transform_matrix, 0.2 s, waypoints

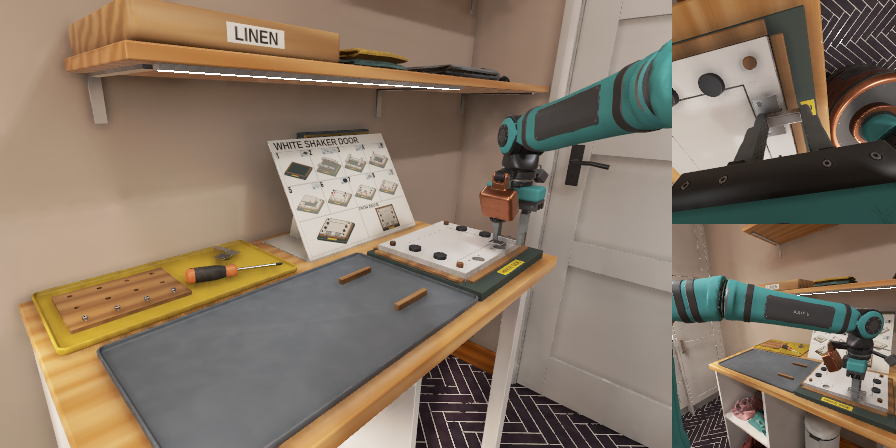R 645 -113 68, 0 0 -100, -83 -55 0, 41. Base. Camera -92 430 352, 94 -18 -30, -19 -98 1
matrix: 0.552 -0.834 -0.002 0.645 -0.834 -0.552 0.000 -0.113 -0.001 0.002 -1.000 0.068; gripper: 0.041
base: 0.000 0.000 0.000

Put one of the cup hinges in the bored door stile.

matrix: 0.552 -0.834 -0.002 0.645 -0.834 -0.552 -0.001 -0.113 0.000 0.002 -1.000 0.066; gripper: 0.031
